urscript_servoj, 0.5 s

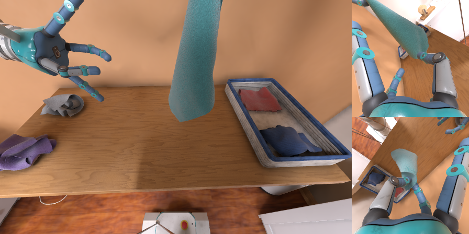R joints 123 43 -106 102 129 -58 67, 408 -49 386, 1 18 -98, 100 1 1, 0, tips 0 -5 121, 98 0 106, 0 9 122, -97 0 107. L joints 21 47 -27 100 -58 61 -165, 407 155 237, 0 -97 -25, -100 0 0, 43, tips 0 28 123, 98 0 107, 0 -28 123, -99 0 106. Torso joints 632. Base. Head 0 48. Camera 155 0 354, 67 0 -74, 0 -100 0
servoj([2.1517, 0.7506, -1.8489, 1.7852, 2.2495, -1.0175, 1.1665]) # right
rq_move(255) # right
set_thumb([0.000, -0.005, 0.121]) # right
set_index([0.098, 0.000, 0.106]) # right
set_middle([0.000, 0.009, 0.122]) # right
set_ring([-0.097, 0.000, 0.107]) # right
servoj([0.3581, 0.8239, -0.4732, 1.7462, -1.0191, 1.0605, -2.8875]) # left
rq_move(169) # left
set_thumb([0.000, 0.028, 0.123]) # left
set_index([0.098, 0.000, 0.107]) # left
set_middle([0.000, -0.028, 0.123]) # left
set_ring([-0.099, 0.000, 0.106]) # left
set_torso([0.632])
set_base([0.000, 0.000, 0.0000])
set_head([0.0005, 0.8382])

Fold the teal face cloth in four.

set_thumb([0.000, 0.002, 0.117]) # right
set_index([0.099, 0.000, 0.106]) # right
set_middle([0.000, -0.002, 0.116]) # right
set_ring([-0.098, 0.000, 0.106]) # right
set_index([0.099, 0.000, 0.106]) # left
set_middle([0.000, -0.028, 0.124]) # left
set_base([0.000, 0.000, -0.0004])
set_head([0.0023, 0.8378])
